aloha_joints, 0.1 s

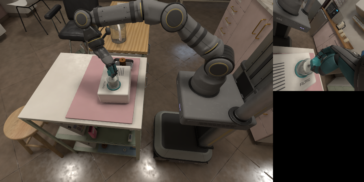R joints 16 50 29 52 9 104 -123, 507 52 186, 0 0 -100, -67 75 0, 25, tips 14 21 104, 21 59 105, 5 59 105. Torso joints 498. Base. Camera 346 464 619, 7 -59 -80, -99 -10 -1
[0.277, 0.873, 0.505, 0.908, 0.151, 1.807, -2.153, 0.32, 0.014, 0.021, 0.104, 0.021, 0.059, 0.105, 0.005, 0.059, 0.105, 0.498, 0.000, 0.000, 0.000]

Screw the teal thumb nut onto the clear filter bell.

[0.279, 0.883, 0.502, 0.923, 0.146, 1.785, -2.162, 0.13, 0.017, 0.055, 0.089, 0.018, 0.041, 0.099, 0.004, 0.041, 0.098, 0.498, 0.000, 0.000, 0.000]
